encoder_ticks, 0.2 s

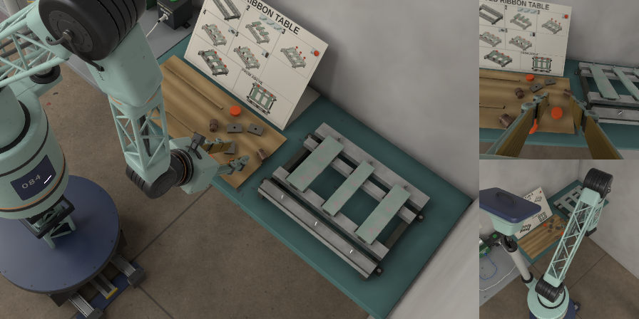R joints -15 41 138 108 51 0, 544 394 89, 5 78 -62, 100 -6 1, 56. Torso joints 165. Base. Camera 1019 -207 1349, -31 41 -86, 75 66 5
1880,2520,3620,3281,2632,2046,56,165,0,0,2048

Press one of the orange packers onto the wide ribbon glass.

1880,2519,3614,3266,2626,2060,56,165,0,0,2048
